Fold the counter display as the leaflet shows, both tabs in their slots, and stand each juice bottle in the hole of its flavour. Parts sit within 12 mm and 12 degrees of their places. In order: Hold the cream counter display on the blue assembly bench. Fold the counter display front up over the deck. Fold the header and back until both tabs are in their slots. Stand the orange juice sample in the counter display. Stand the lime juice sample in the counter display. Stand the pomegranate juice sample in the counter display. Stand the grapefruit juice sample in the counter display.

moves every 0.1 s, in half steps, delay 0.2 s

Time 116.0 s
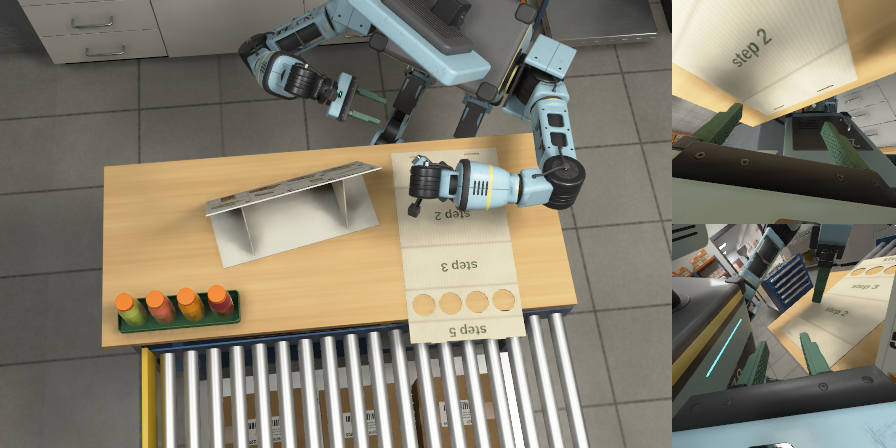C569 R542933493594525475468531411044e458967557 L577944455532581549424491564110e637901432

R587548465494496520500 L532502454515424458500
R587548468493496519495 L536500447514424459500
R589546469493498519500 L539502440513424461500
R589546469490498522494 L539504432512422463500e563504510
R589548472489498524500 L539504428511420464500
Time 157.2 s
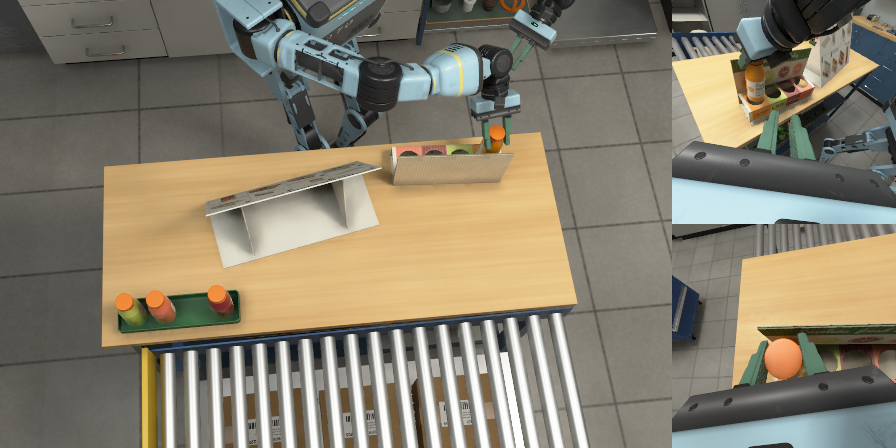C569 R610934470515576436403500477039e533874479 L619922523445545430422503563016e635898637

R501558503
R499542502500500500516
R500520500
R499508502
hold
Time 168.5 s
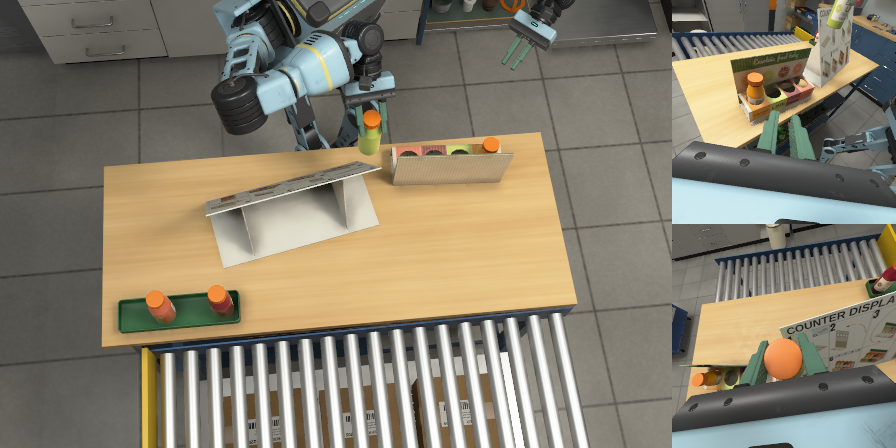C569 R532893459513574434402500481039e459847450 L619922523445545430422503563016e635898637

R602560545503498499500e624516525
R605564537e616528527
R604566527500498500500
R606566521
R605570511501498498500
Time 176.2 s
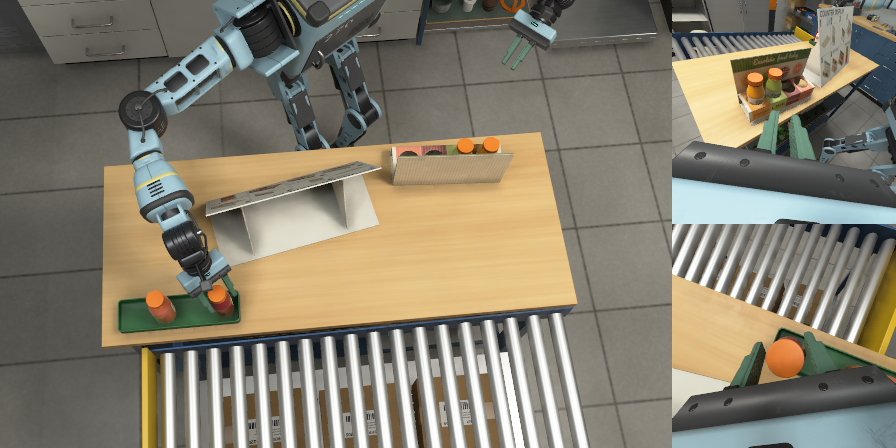C569 R442949375532587461422500437055e399893469 L619922523445545430422503563016e635898637

R500500500500500500490
R500500500500500500490
R502500501500500500490
hold
R500500500
hold
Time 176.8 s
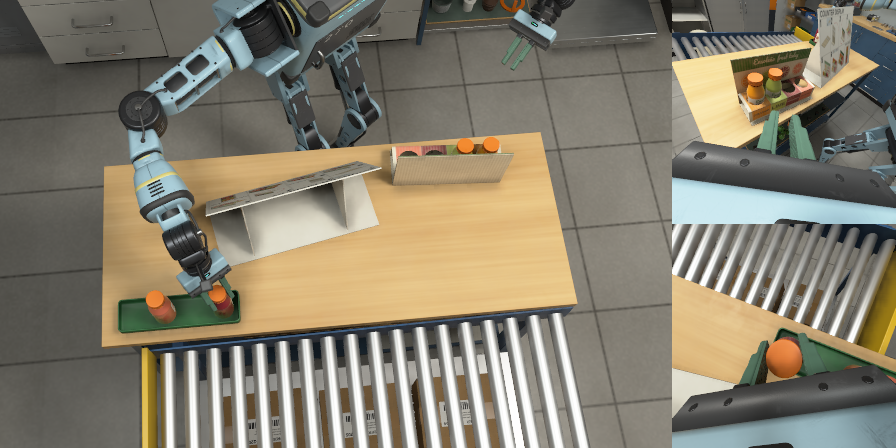C569 R442949375531587461422500437039e399893469 L619922523445545430422503563016e635898637

hold
hold
R503468502
R511436505
R537422517
R563428531500502500500
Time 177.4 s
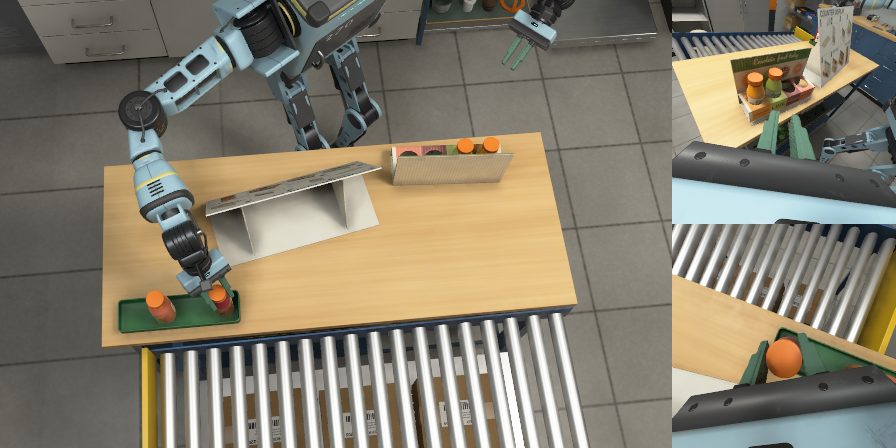C569 R442947376531587461422500437039e399893469 L619922523445545430422503563016e635898637

R582442539500504500500
R590456541500504500500
R593464544
R595466545500502500500
R595470545
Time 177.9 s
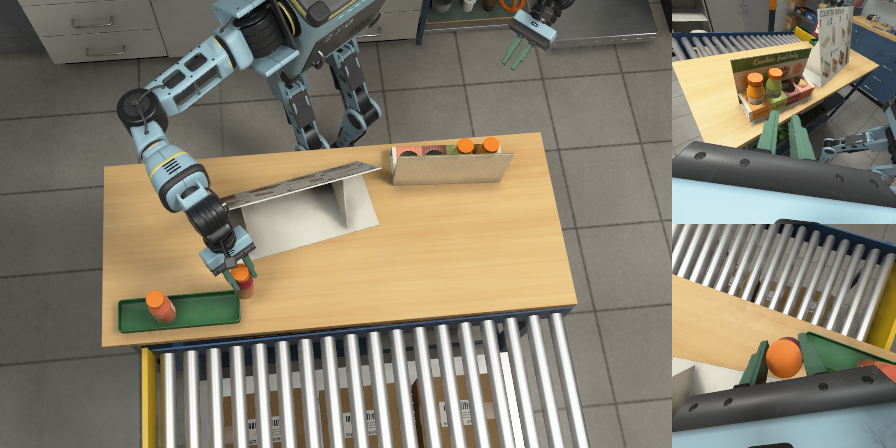C569 R459930383530587460421500439039e400891468 L619922523445545430422503563016e635898637

R595470545501502498500
R594470546501504498500
R592470545
R595472545500502500500
R595472545500502500500e554458461
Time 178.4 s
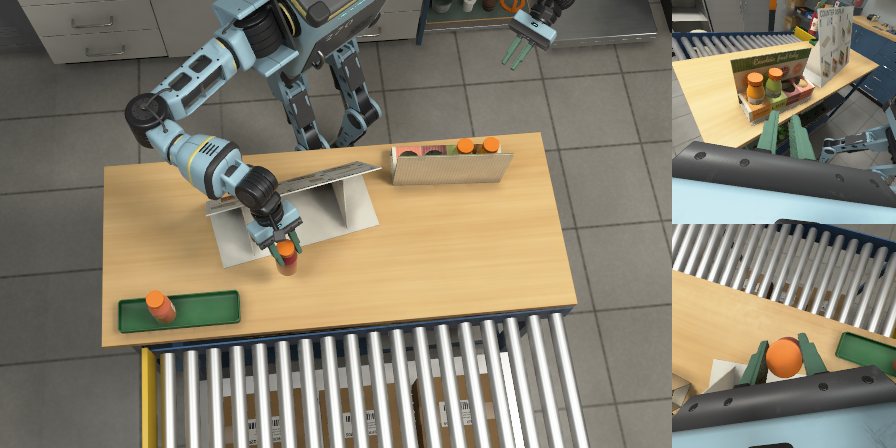C569 R485922396529587460419500441039e407885461 L619922523445545430422503563016e635898637

R594472546500502500500e561454465
R594470546498502499500e566454469
R594472546500504500500e573454468
R594472546e579454473
R594472546500502500500e583454478
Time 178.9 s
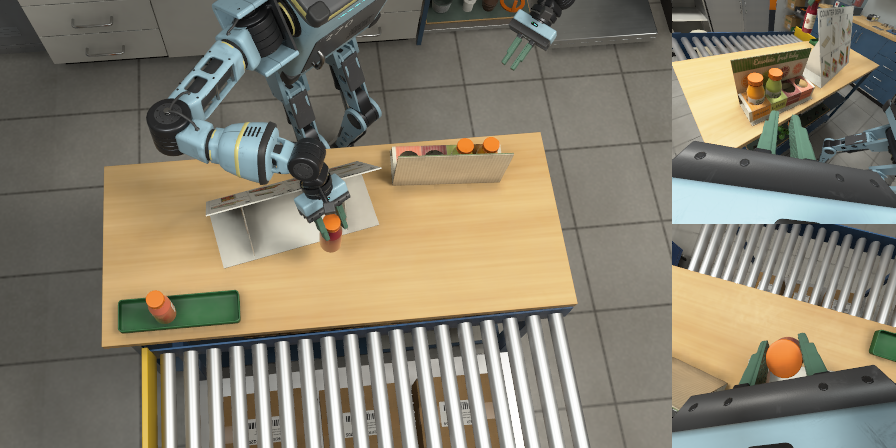C569 R511914408528587459418500443039e422873451 L619922523445545430422503563016e635897637

R593468548e585456483
R588470555501502498500e586460489
R583472563501504498500e584462495
R576472570e577460502
R566472578500502500500e576460508
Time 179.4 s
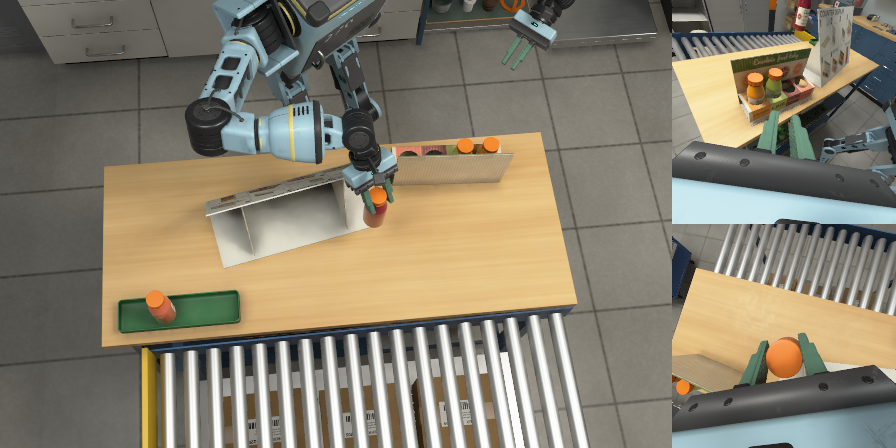C569 R536906421527587459416500445039e445861445 L619922523445545430422503563016e635897637

R558476587500502500500e571462512
R552480593500502500500e570464517
R545486596500504500500e571468520
R540494600e569470523
R537502600498502499500e573472528
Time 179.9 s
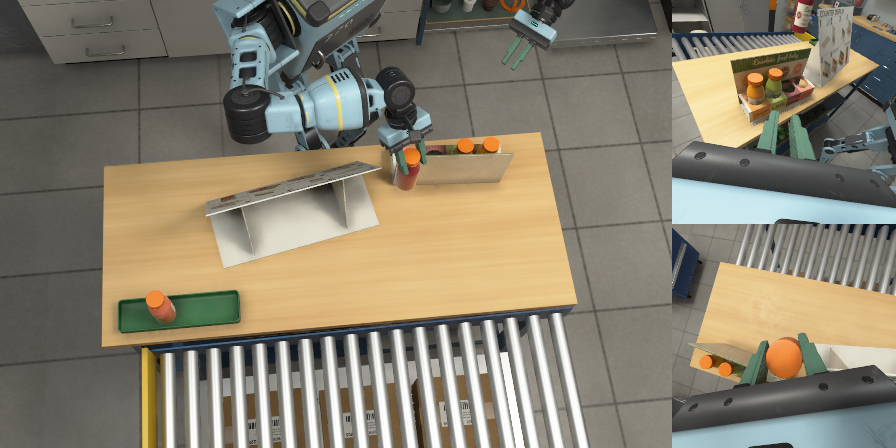C569 R554900443526587458415500448039e466851448 L619922523445545430422503563016e635898637

R536522595500504500500e575482527
R539542583e578494527
R543566563500502500500
R541584536500504500500
R537592512
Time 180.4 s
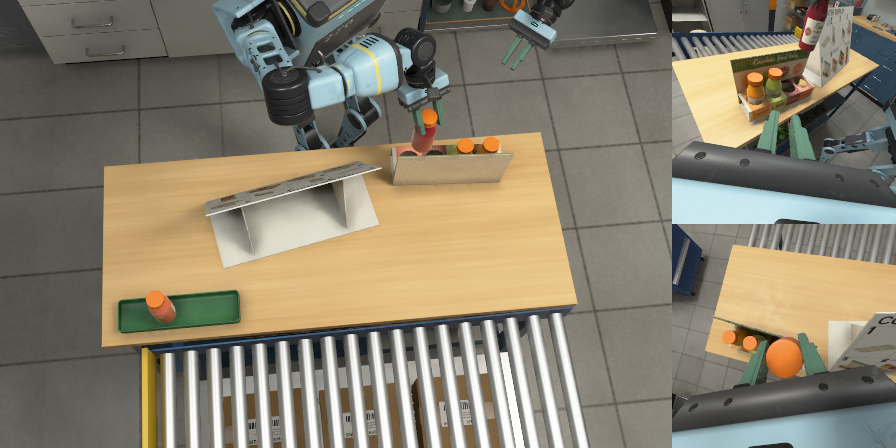C569 R565904468525587456413500451039e486845455 L619922523445545430422503563016e635898637

R532588495
R526574486500502500500
R519552489
R512530493e515516503
R504512498e503500502
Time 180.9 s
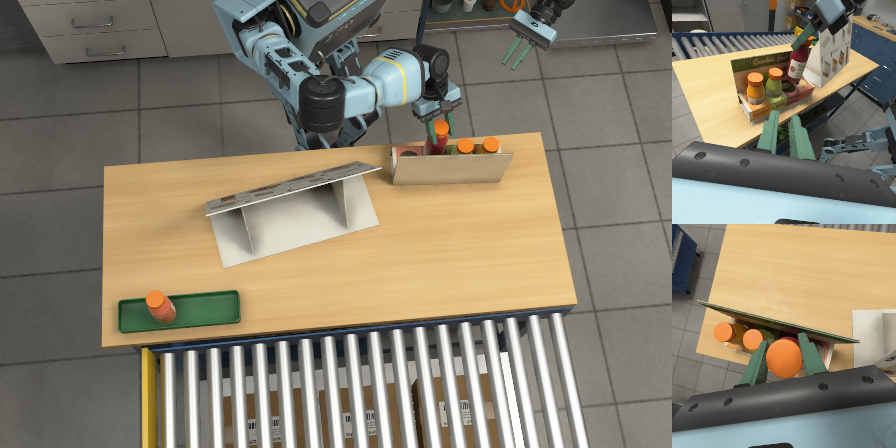C569 R575927471524586456412500453039e502856456 L619922523445545430422503563016e635898637

hold
hold
hold
hold
R502500501
R503506502
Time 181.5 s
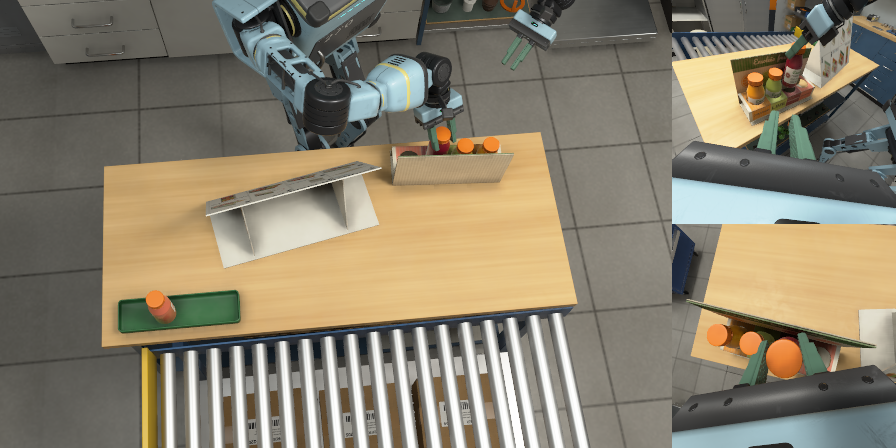C569 R577932471524586456412500453039e503858456 L619922523445545430422503563016e635898637

R503518502
R501532503
R499552502
R499566502
R500560500
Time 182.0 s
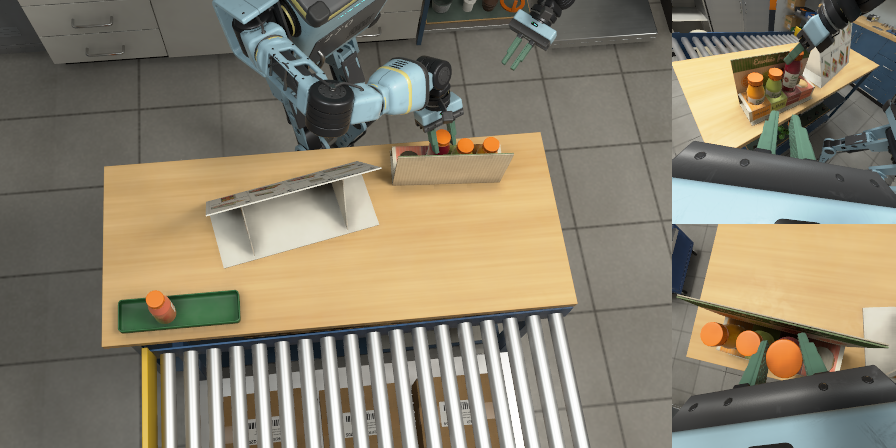C569 R577937471524586455412500453039e505861456 L619922523445545430422503563016e635898637

R500542500500500500516
R500520500
R499506502
hold
hold
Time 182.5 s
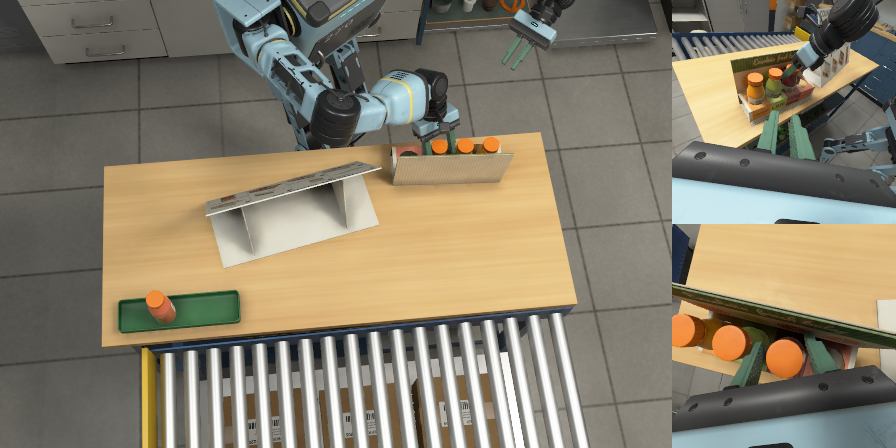C569 R577949471523586455412500453055e508869455 L619922523445545430422503563016e635898637

hold
R496456507e491468503
R487414513e478442505
R464404508500502500500e456438495
R438420496e434446484
R420434479500502500500e415454476
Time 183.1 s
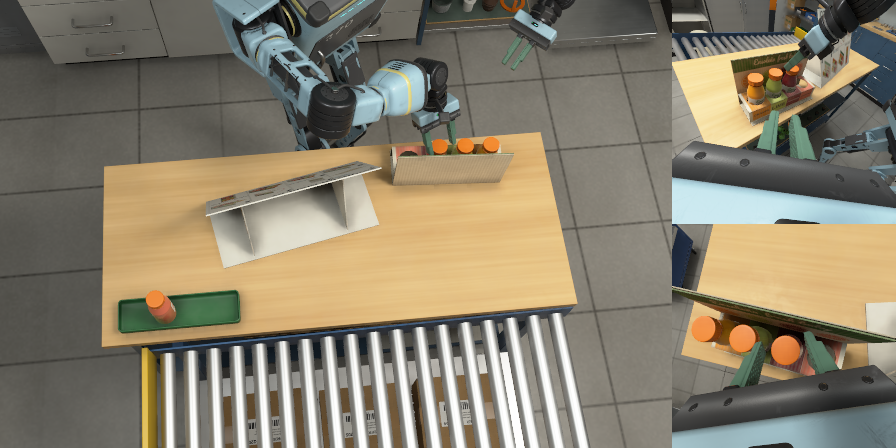C569 R575937473524586455412500453055e506862456 L619922523445545430422503563016e635897637

R414448468e406466475
R409454460500502500500
R410458456
R410464456499504502500
R409464453e384498492
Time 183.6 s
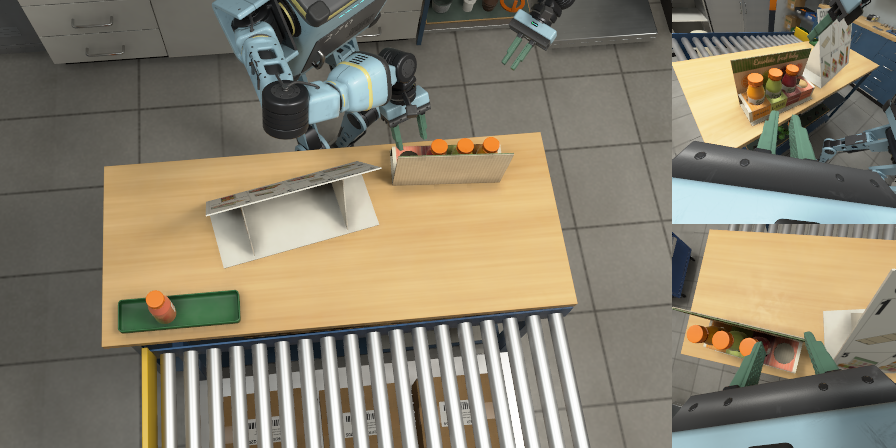C569 R553921466524586455411501454055e482851450 L619922523445545430422503563016e635897637

R409464453e379502500
R409464453500502500500
R408464450
R409470449499504502500
R410472447
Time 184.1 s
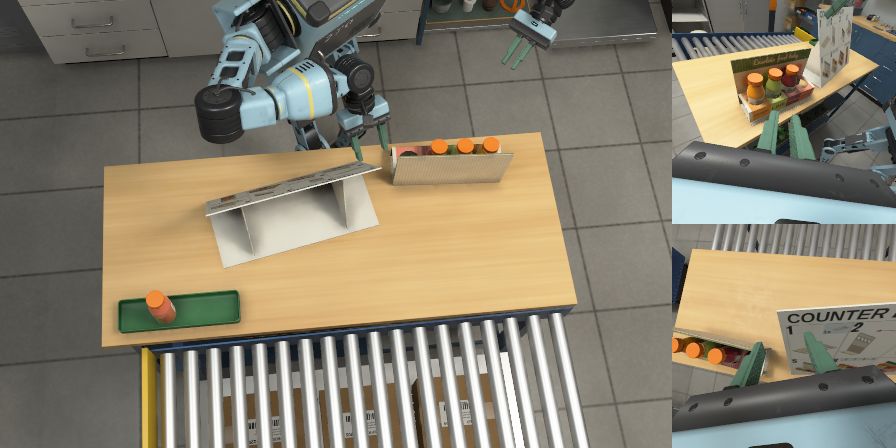C569 R528911453523586455410501456055e449853448 L619922523445545430422503563016e635897637

R410474447
R410478444500502500500
R410482440500504500500
R413488439
R414494437499502502500
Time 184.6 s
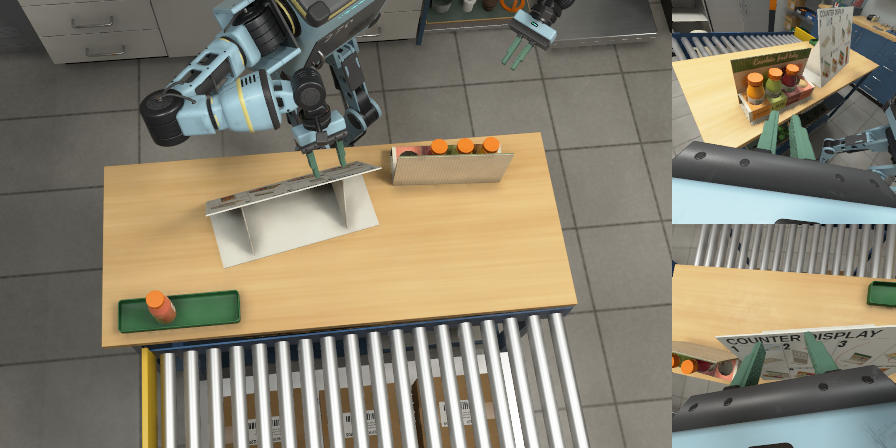C569 R503904439522586454409501458055e418869454 L619922523445545430422503563016e635898637

R414498435499502502500
R413504436499502502500
R411508438499502502500
R412514441499504502500
R410518444
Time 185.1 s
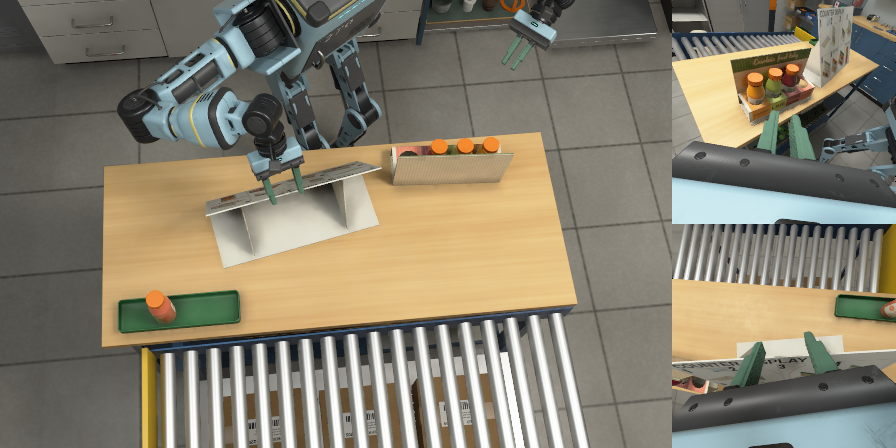C569 R479904422521586454409500459055e402887466 L619922523445545430422503563016e635898637

R409522446
R409524449498502499500
R411528450e483534534
R410530451500502500500e486528529
R410532451499502502500e489520524
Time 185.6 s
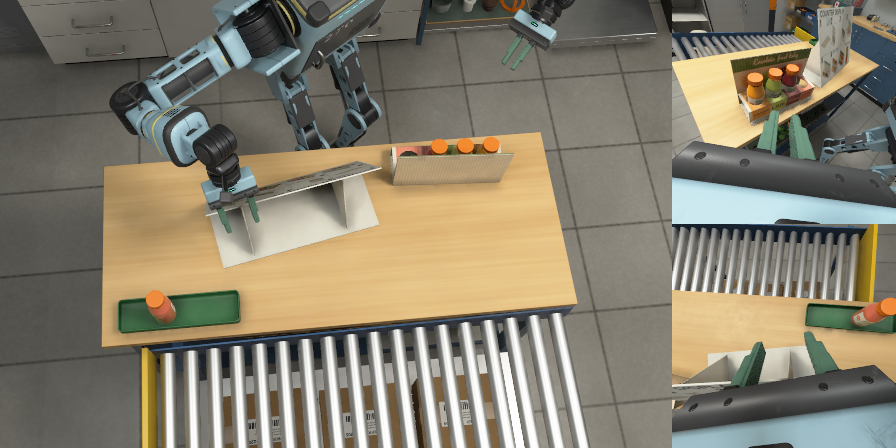C569 R454909407520586453408501461055e394898477 L619922523445545430422503563016e635898637

R410534451499502502500e493518519
R412534452e495516516
R412540455500504500500e497514512
R413542454e498506506
R416546453e500500500
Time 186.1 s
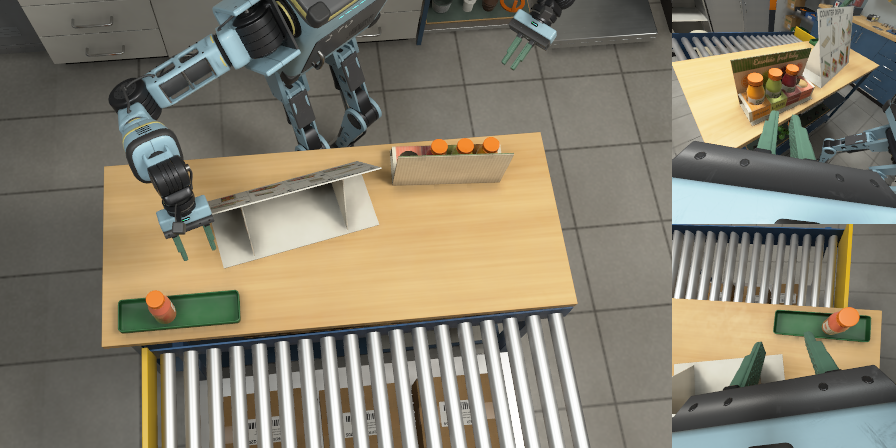C569 R429919394520586453407500462055e391904483 L619922523445545430422503563016e635898637

R417550456499502502500e502500497
R417550456e505496489
R423546457498502499500e507492485
R454530472
hold
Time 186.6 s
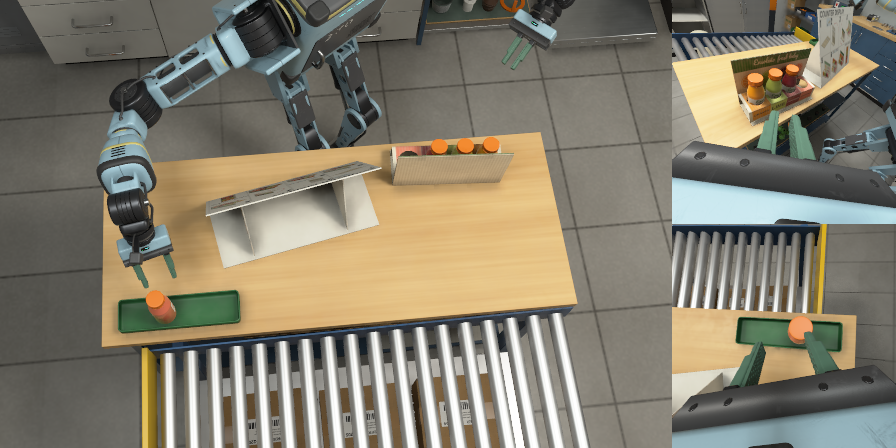C569 R406932382519586453407500464055e391904483 L619922523445545430422503563016e635897637

hold
R502498501499502502500
hold
hold
R504524486
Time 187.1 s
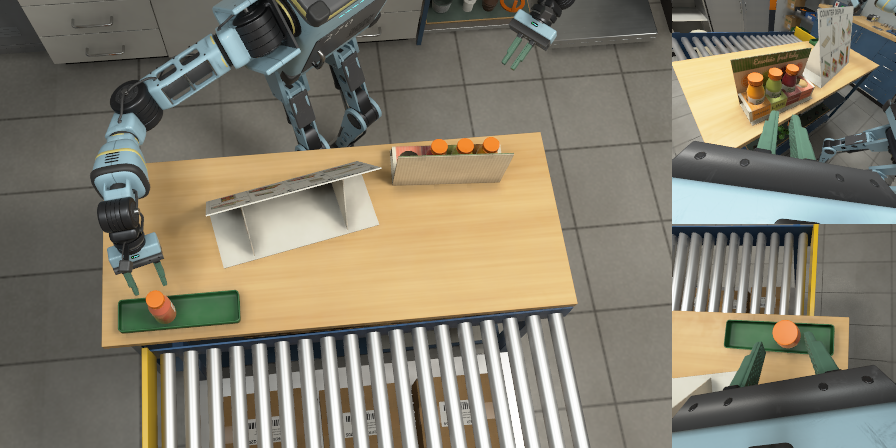C569 R402935380518586452406500465055e392903481 L619922523445545430422503563016e635897637

R509548475
R511556472
R510552473
R508544477
R506532483e508482484
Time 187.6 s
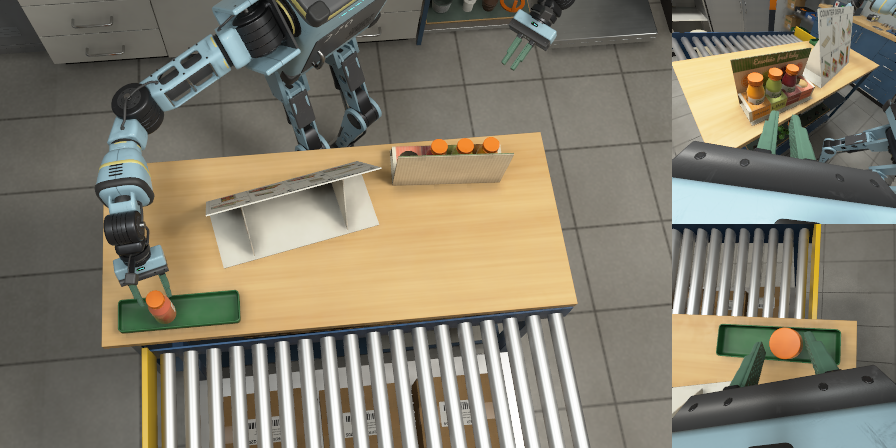C569 R404944374518586452406500465055e393902478 L619922523445545430422503563016e635897637

R504516491e504484491
hold
hold
R500500500500498500460
R500500500500498500460
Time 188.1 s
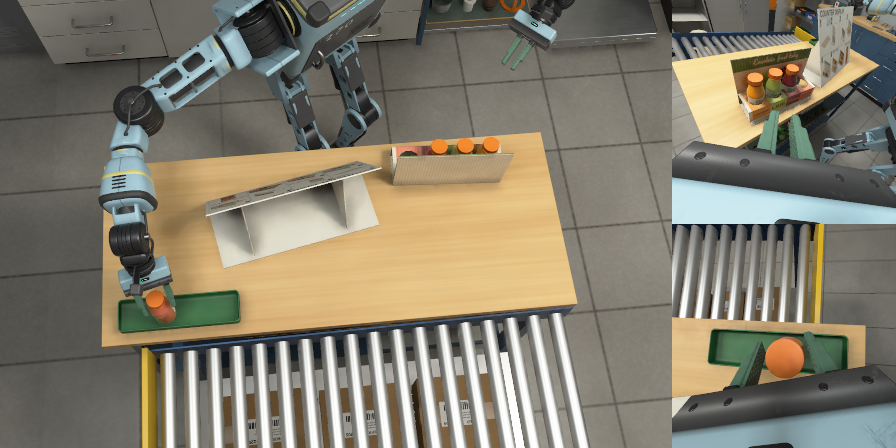C569 R405950371518586452406500465055e395898475 L619922523445545430422503563016e635898637

R500500500500500500460
R500500500500500500490
R500500500500500500490
R500500500500500500490
R500500500500500500490
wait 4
R503468502
R509434504
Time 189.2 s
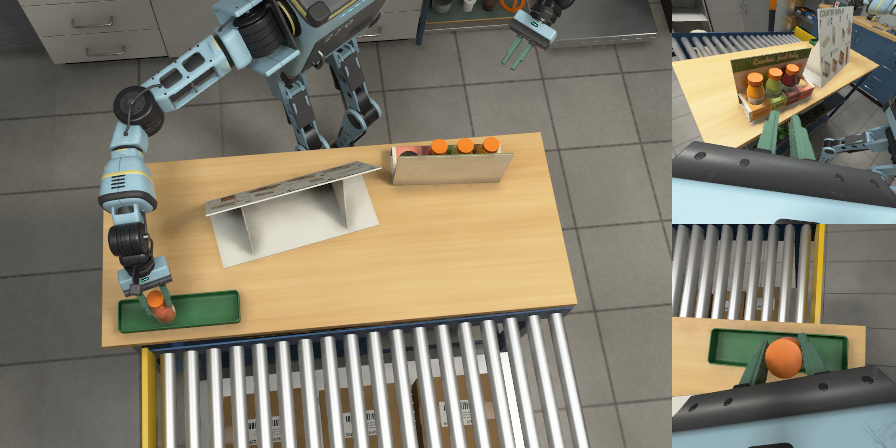C569 R405950371518586452406500465040e395898474 L619922523445545430422503563016e635898637

R529412514
R548410526e492504512
R561412535e493508510
R569418537
R572426539
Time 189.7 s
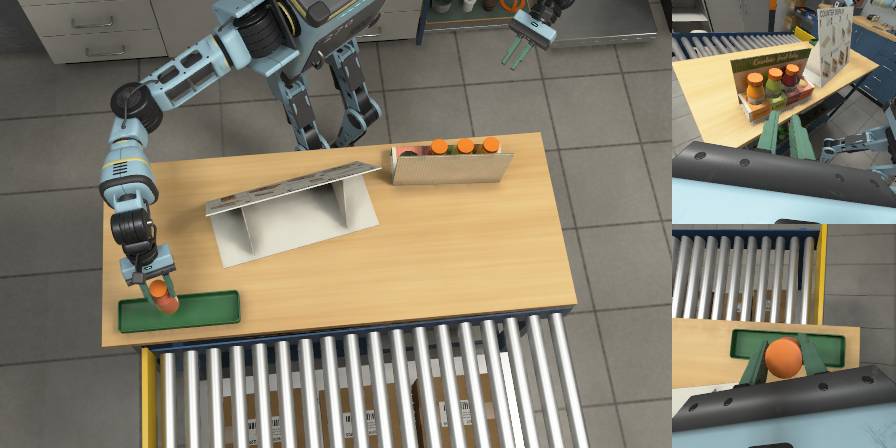C569 R411934374518586452406500465040e394898476 L619922523445545430422503563016e635898637

R575428542
R577430543
R577430543
R579430544e512486482
R579430544e516484475
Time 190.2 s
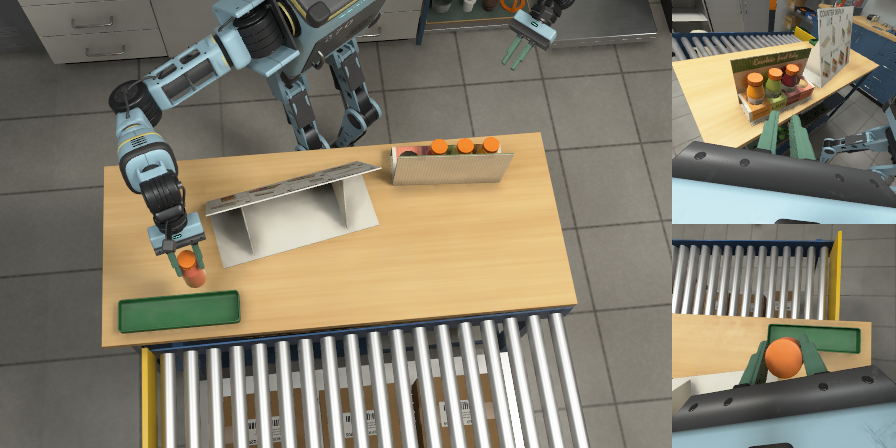C569 R430913385518586452406500465040e393896477 L619922523445545430422503563016e635898637

R577430543
R577432543
R579432544
R578434545500498500500
R576438552
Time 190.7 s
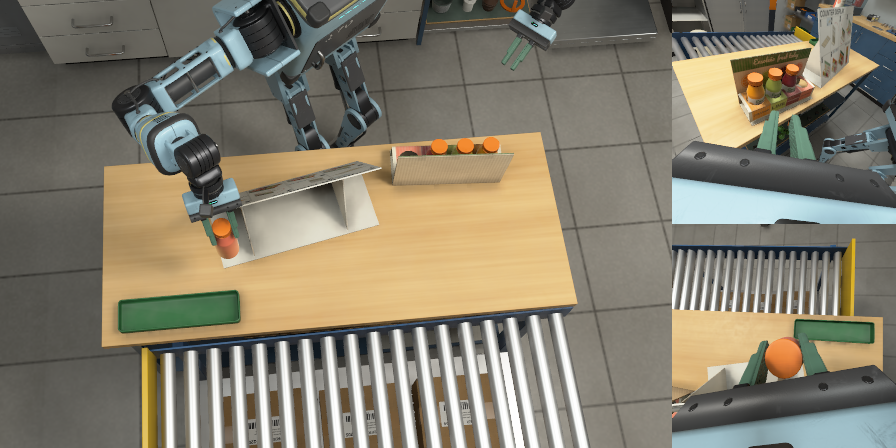C569 R451895397518586452406500465040e398890470 L619922523445545430422503563016e635898637

R576444556
R575454565
R574464574e529460481
R571478582e524462485
R569488585e527462484
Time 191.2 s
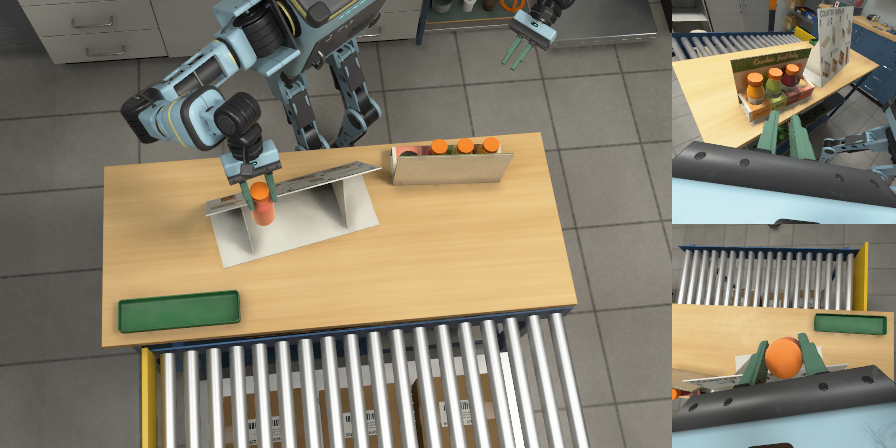C569 R472879411518586452407500464040e406879461 L619922523445545430422503563016e635898637

R569504585e530466483
R570514583e535464482
R572528577e538464482
R575536572501498498500
R575546568
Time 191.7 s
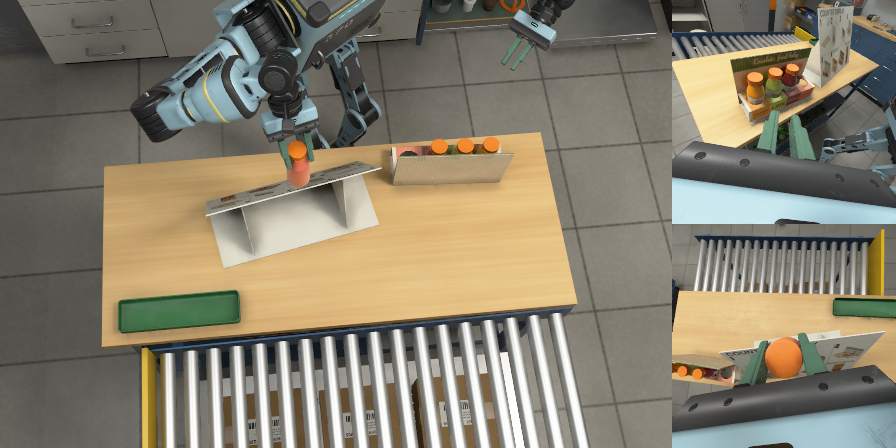C569 R491878434518586452407499464040e415869457 L619923523445545430422502563016e635898637

R576552563
R576554559
R576558556e583466478
R577560554e593466481
R575560553e602472485
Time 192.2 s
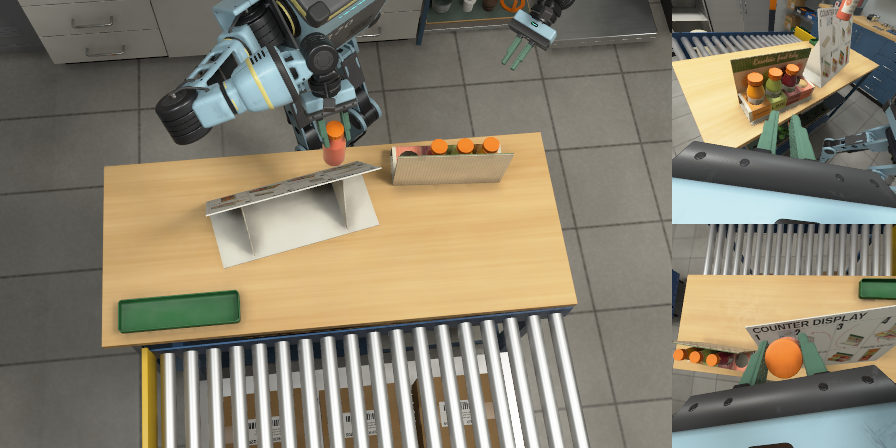C569 R511890452519586452407500464040e432859450 L619922523445545430422503563016e635898637

R577562550e609482487
R577564547e615494491
R577566543500498500500e615504496
R577568536e610514502 Le500498500
R578570527e605524506
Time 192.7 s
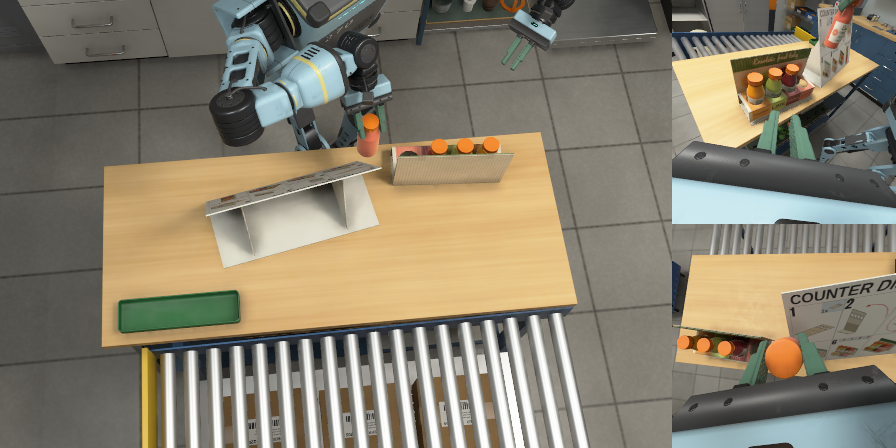C569 R532907466518586452407500464040e461853447 L619922523445545430422503563016e635898637

R579568518e591528506
R573564505e576532508
R562554492
R544534490
R526522493
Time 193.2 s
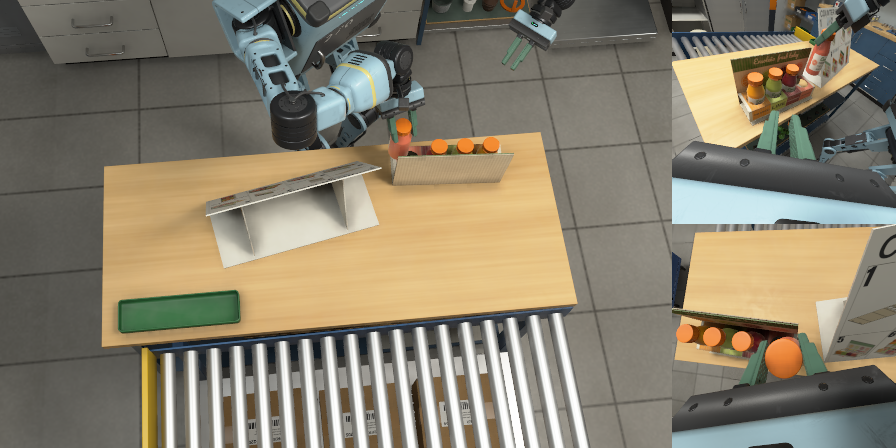C569 R553926472519586452407500463040e488860448 L619923523445545430422502563016e635897637

R513508494
hold
hold
R498498499
hold
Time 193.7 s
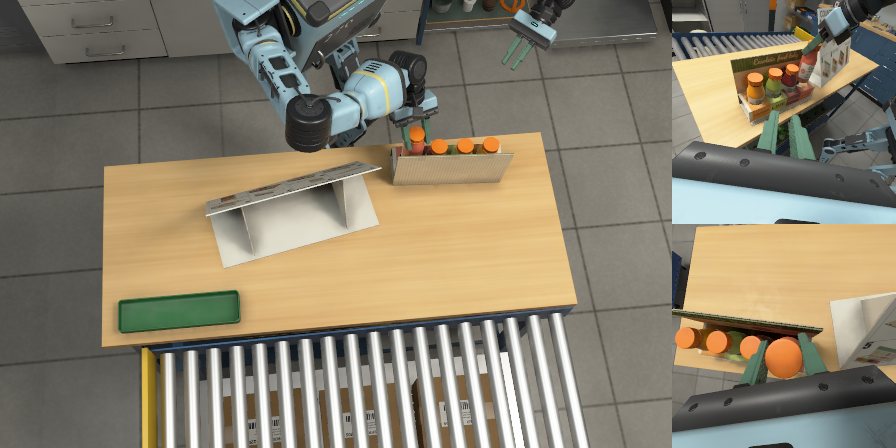C569 R560932470519586452407500463040e494864449 L619922523445545430422503563016e635897637

hold
R499500502
R498506503
R498520503
R499534502
R500554500
R499568502
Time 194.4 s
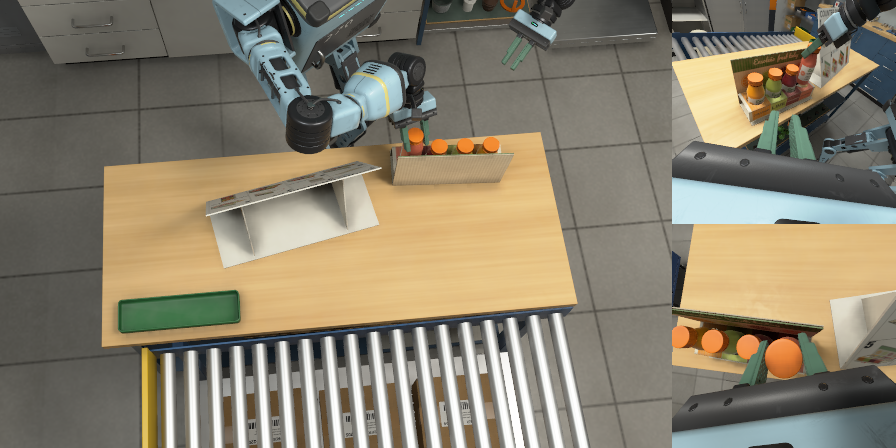C569 R560935470519586452407500463040e494865449 L619922523445545430422503563016e635897637

R499562502e512534496
R500546500501500498515e508522498
R500522500
R499506502
hold
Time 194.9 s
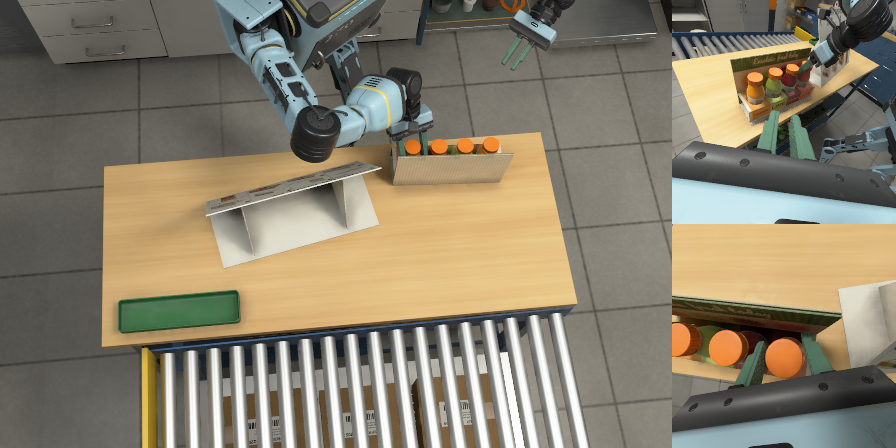C569 R560950470519586452407500463054e497874448 L619922523445545430422503563016e635898637

hold
hold
R497456508
R493416515500500500506
R485412512e476444504
R476430504499500502514e471454500
